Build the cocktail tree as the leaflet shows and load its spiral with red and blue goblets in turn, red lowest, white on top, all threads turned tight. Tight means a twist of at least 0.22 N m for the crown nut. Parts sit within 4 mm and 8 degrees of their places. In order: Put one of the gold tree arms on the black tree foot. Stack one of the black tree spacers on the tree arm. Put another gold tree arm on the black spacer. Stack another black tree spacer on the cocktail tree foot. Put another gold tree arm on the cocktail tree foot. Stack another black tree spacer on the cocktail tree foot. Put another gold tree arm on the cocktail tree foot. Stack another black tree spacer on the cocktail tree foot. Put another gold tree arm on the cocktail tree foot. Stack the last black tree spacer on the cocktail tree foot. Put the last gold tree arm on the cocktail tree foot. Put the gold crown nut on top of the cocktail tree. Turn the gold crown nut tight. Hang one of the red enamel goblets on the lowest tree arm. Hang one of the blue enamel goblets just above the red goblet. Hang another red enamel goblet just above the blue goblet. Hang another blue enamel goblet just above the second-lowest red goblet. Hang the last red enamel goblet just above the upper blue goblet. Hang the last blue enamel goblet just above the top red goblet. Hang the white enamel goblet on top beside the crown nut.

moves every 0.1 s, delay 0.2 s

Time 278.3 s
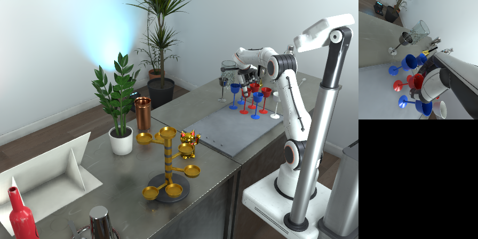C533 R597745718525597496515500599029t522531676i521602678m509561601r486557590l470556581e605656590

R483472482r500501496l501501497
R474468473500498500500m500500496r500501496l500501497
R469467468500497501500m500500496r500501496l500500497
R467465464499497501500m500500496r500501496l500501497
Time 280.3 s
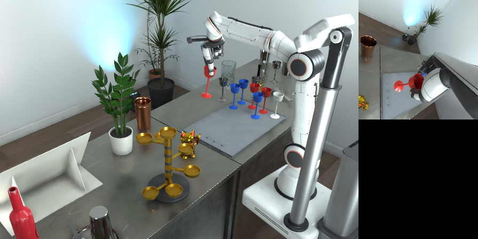C533 R534680643512599502488499599030t522531676i521601678m509563590r486560580l469560572e609630539

R469473453498495503500
R469475453498494503500
R469477452497494504500
R469479451497495504500
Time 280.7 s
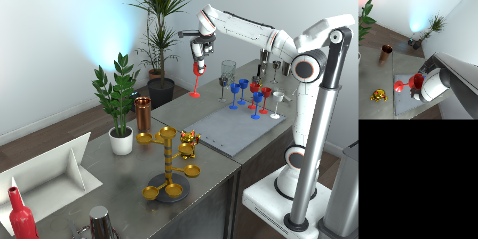C533 R520668623508600502481499598030t521531676i521601678m509563590r486560580l469560572e610630535

R469480450498495503500
R469483449498495503500
R469486449497495504500
R469490448497495504500
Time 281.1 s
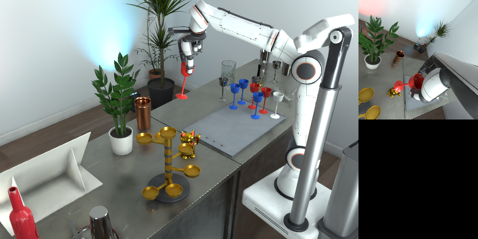C533 R505659599502600501473499596030t521531676i521601678m509563590r486560580l469560572e608630533

R469494448498495503500
R470500448498495503500
R470506448497495503500
R471514449497495503500
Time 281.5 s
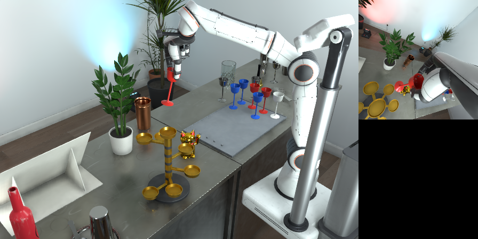C533 R492656579498600500467500594030t521531676i521601678m509563590r486560580l469560572e604631532

R473522451498495503500
R477531455498496503500
R480538459497496503500
R483546465497496503500
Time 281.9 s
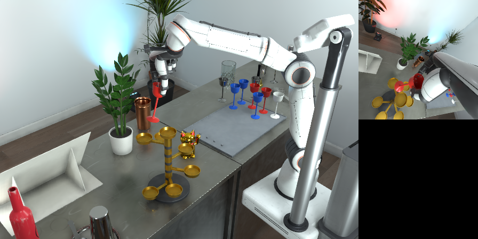C533 R480663557495600498460500592030t521531676i521601678m509563590r486560580l469560572e599631529

R486551471498496503500
R489555477498497503500
R492557481499497502500
R493559485502498495500
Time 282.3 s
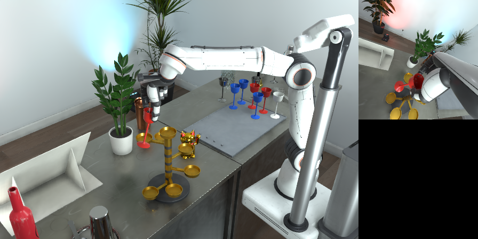C533 R472684542492600495455501589030t521531676i521601678m509563590r486560580l469560572e599632527

R493560487506499488500
R492560489509499483500
R493555492510499482500
R496548495508499486500
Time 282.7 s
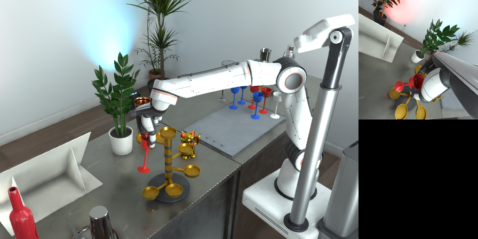C533 R468713536508600503452501588030t521531676i521601678m509563590r486560580l469560572e585637523

R499540498505500491500
R501529499
R501522499
R502511500
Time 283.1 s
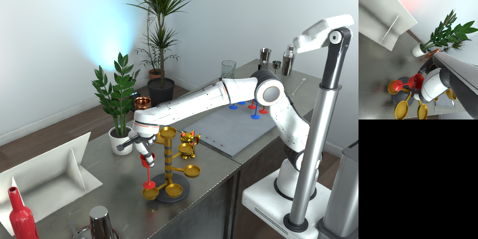C533 R467730535524597512453501588030t521531676i521601678m509563590r486560580l469560572e572643520

hold
hold
R501499500
hold
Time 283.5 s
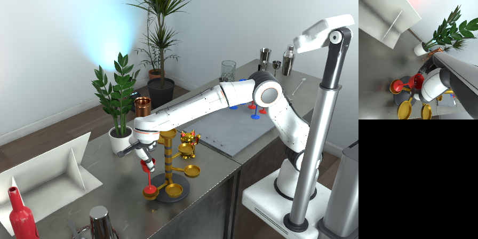C533 R467735535523597512452501588030t521531676i521601678m509563590r486560580l469560572e571644519

hold
R502499501
hold
R502498501
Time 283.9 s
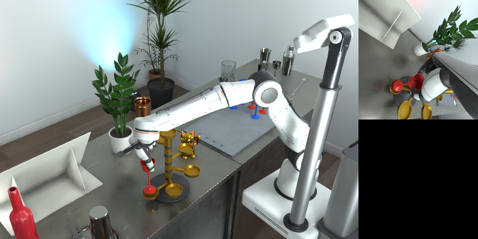C533 R467735534523597511452501588030t521531676i521601678m509563590r486560580l469560572e571644519

hold
hold
hold
R503504498501500500500
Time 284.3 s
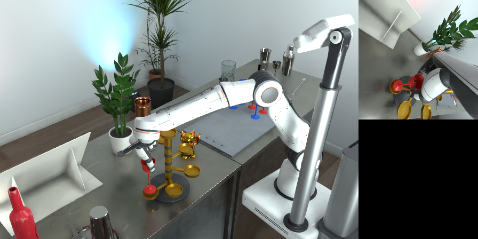C533 R468735535523597511452501588030t521531676i521601678m509563590r486560580l469560572e571644519

R503510497
R503512498501500500500
R502510500
R502508500
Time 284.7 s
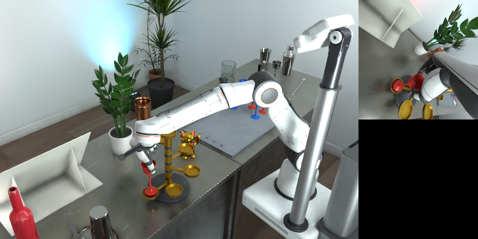C533 R468738534523596513452500588030t521531676i521601678m509563590r486560580l469560572e570645519

R502506500
R501502500
hold
hold
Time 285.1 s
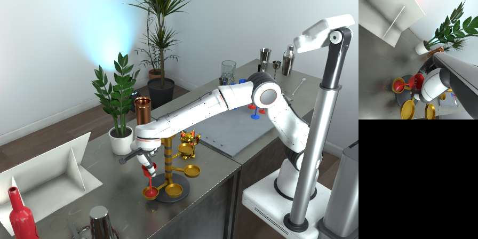C533 R468741534523596513453500588030t521531676i521601678m509563590r486560580l469560572e570645518

hold
R501499500
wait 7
Rt501506499i501493499m500500499r500501499
Rt500502500i500498500m500500499r500500499
Rt500499500i500501500m500500501r501500500l499500500
Rt500499500i500501500m500500501
Rt500498500i500502500
Rt500498500i500502500
Rt500494500i500506500m500499503r499499502l501500502
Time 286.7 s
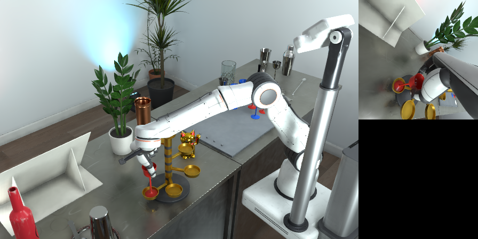C533 R468741534523596513452500588032t520530676i521603678m509563590r487560580l468560572e570645518

Rt500491500i500509500m500499508r499499505l502496504
Rt501492500m500500508r499498505l501498504
Rm500500509r500498509l501498507
Rm500499507l501499506
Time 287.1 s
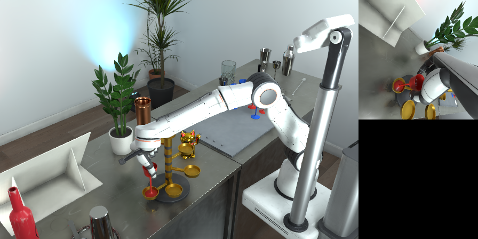C533 R468741534523596513452500588044t521521676i521612678m509562597r486559584l469557576e570645518

Ri500501500m500499506r500499506l500500504
Rr500500503l500500502
Rr500500503l501500502
R501496500l501500502
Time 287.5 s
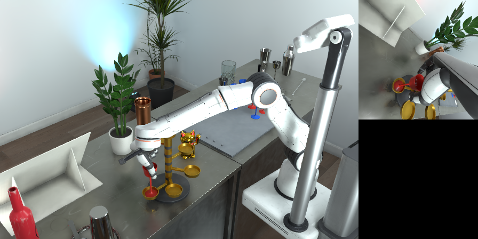C533 R468741534523596513452500588047t521520676i521613678m509562605r486557592l469556582e570645518

R501487500l501500502
R502476500l500499501
R502465501
R502456502500499500500
R504447503500498501500
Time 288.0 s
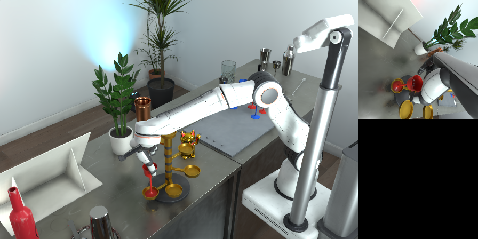C533 R468736534523597513452500588047t521519676i521613678m509562605r486557594l470556584e571644519

R507441505500498501500
R510439508499498501500
R514441511499497500500
R520444516499497500500
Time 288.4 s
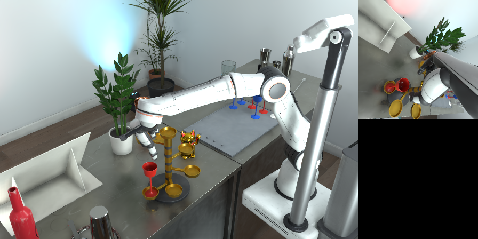C533 R470714535521597513451499587047t521519676i521613678m509562605r486557594l469555584e578640520

R526450522499497501500
R533457529499497501500
R539467534499497501500
R543478538500497501500
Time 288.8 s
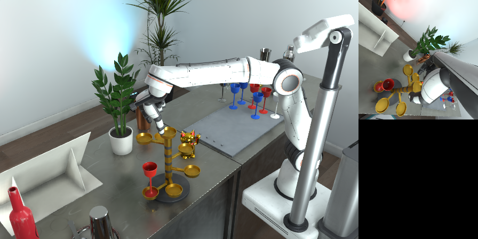C533 R478690542519597512447500585047t521519676i521613678m509562605r486557594l469555584e590635524

R546487542500496501500
R546495543499496501500
R545500543499497501500
R544505543499497502500
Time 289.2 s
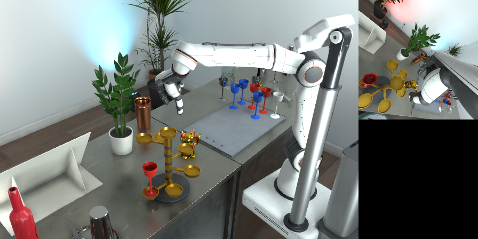C533 R496679558516598512442500581047t521519676i521613678m509562605r486557594l469555584e611630529

R545508544500496502500
R545510545500496502500
R543511545499496502500
R542512545499497501500
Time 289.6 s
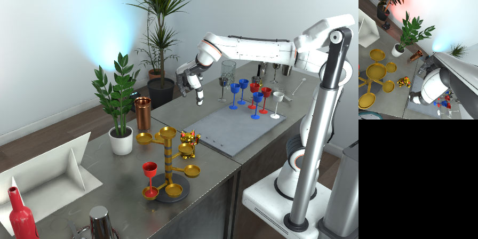C533 R517682579512599510436500577047t521519676i521613678m509562605r486557594l469555584e635631524

R542513545500497502500
R541514546500496502500
R541514546500496502500
R541514547500497502500
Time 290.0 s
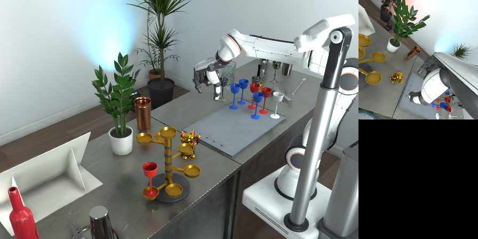C533 R533687596510599509432500573047t521519676i521613678m509562605r486557594l469555584e640632516

R540514547500497501500
R540514548499496501500
R539514548499496501500
R539514548500497501500
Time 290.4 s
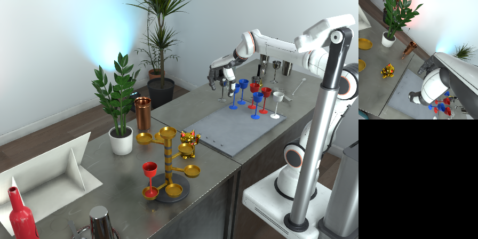C533 R550693616507600507427500569047t521519676i521613678m509562605r486557594l469555584e633632510

R538513548500497501500
R538513548500497501500
R538513549500497501500
R538513549499496501500
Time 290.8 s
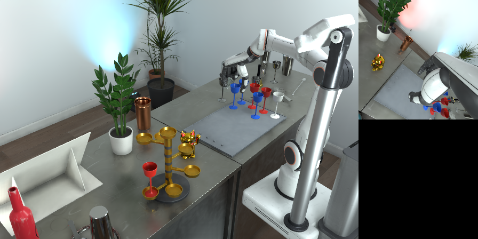C533 R567699637504600505423500564047t521519676i521613678m509562605r486557594l469555584e623630519

R537512549499496500500
R536512550500497500500
R535512550500497501500
R534513550500497501500
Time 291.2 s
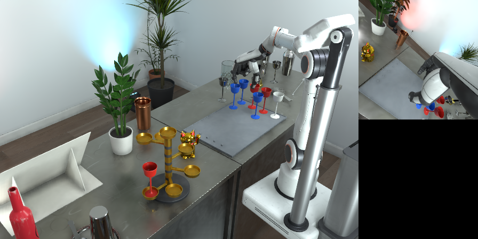C533 R583705659502600503419500559047t521519676i521613678m509562605r486557594l469555584e619630540

R533514550500498500500
R532516549500498500500
R530520547500498500500
R526527543500498500500
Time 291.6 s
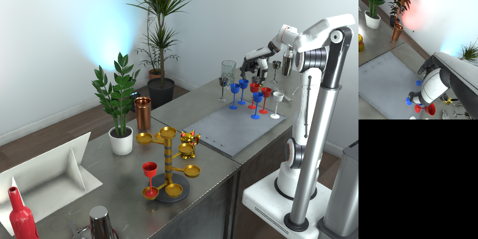C533 R598711681500600501417500555047t521519676i521613678m509562605r486557594l469555584e622637564

R520532537500498500500
R514535525
R507534513
R502528505502501500500
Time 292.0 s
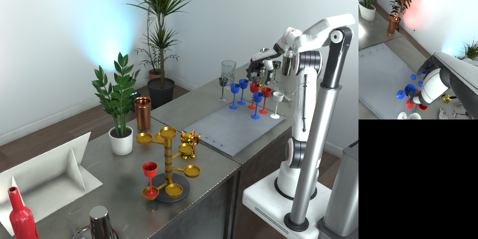C533 R609722701500600499415500552047t521519676i521613678m509562605r486557594l469555584e627651587

R499520501
R499510499
hold
hold
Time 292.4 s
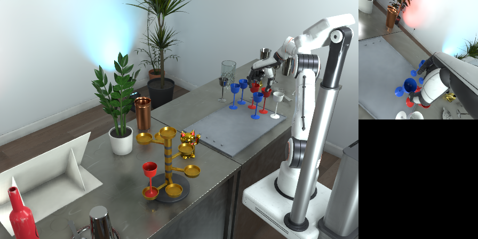C533 R612736705499600499415500552047t521519676i521613678m509562605r486557594l469555584e629656592

hold
hold
hold
R499498497
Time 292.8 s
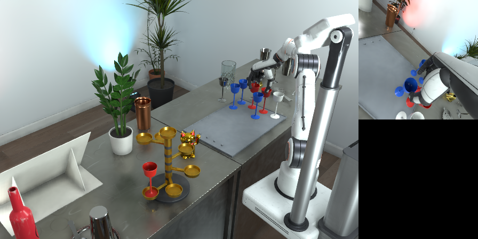C533 R611736705500600500415500552047t521519676i521613678m509562605r486557594l469555584e628656591

R498498497
hold
hold
hold
R502504495
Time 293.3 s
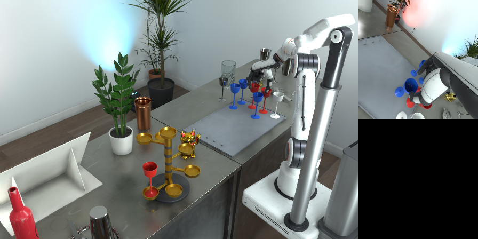C533 R611736705500600500415500552047t521519676i521613678m509562605r486557594l469555584e628655591

R503510493
R503514493
R501514495
R501513497
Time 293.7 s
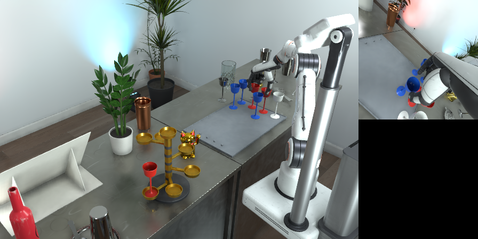C533 R612740703500600500415500552047t521519676i521613678m509562605r486557594l469555584e629655590

R500512498t500503500i500497500
R500509498t500505500i500495500
R500507498t500505500i500495500
Rt500505500i500495500
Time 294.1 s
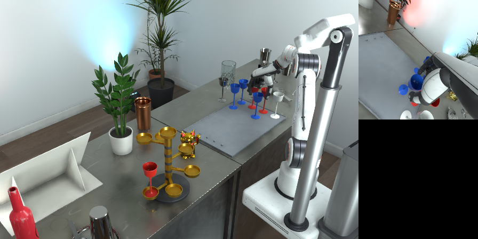C533 R612745703500600500415500552045t521521676i521612678m509562605r486557594l469555584e629655591

Rt500504500i500495500
Rt500504500i500495500
Rt500504500i500495500
Rt500504500i500495500
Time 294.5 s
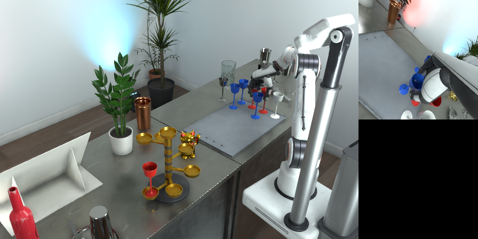C533 R612747703500600500415500552036t521527676i521605678m509562605r486557594l469555584e629656591

Rt500504500i500495500
Rt500499500i500499500
Rt500503499i500496499m500500499r500500499l501500499
R500498498t501507499i501492499m500500496r500500496l501501497
R499490497t501510499i501491499m500500495l501501496
R498482493500499499500m500500495r500500496l501501496
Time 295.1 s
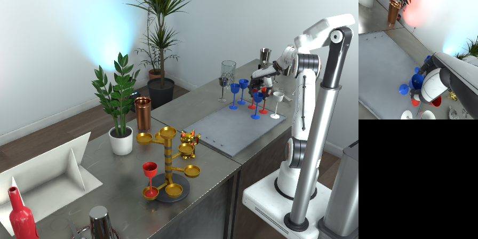C533 R612747703500600500415500552031t521529676i521602678m509562604r486557593l470555584e629655591

R494482480500497499500t500511499i501490498m500500495r500500496l501501496
R489486466500495500500i501489498m500500496r500500496
R484486455500493500500m500500496r500501496l500501497
R481486448500491500500m500500496r500501496l500501497
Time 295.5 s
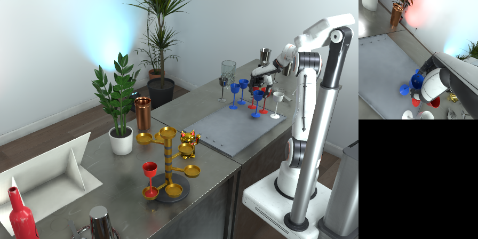C533 R610741697500600500413500550029t521531677i522601678m509562598r486557588l470557578e628652588

R477486444499489500500
R475485442498488500500m500500496r499501496l500501497
R474484442498487500500
R473484442498486501500t501510498m500501497r499501497l500501498
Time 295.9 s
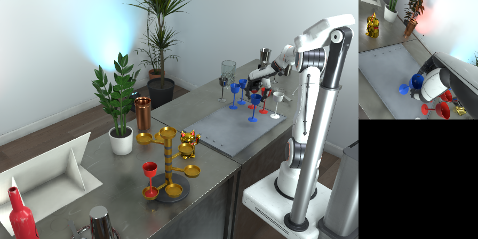C533 R600735671501600502406500535029t521531677i521601678m509562593r486558583l470558575e623638567

R472485443498485500500
R472485444498485500500m500502498r500502498
R470484444498485500500
R469484444497484501500
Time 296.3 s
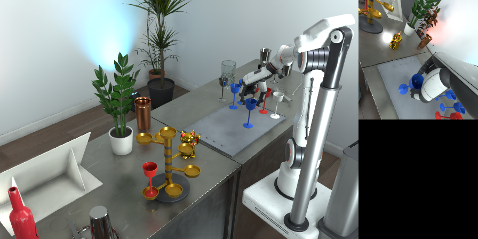C533 R590730650501600502401501517030t522531677i521601678m509563590r486559580l469559573e621633553

R468484445497484501500
R469484447498484500500
R467484447498484500500
R466484447497483501500
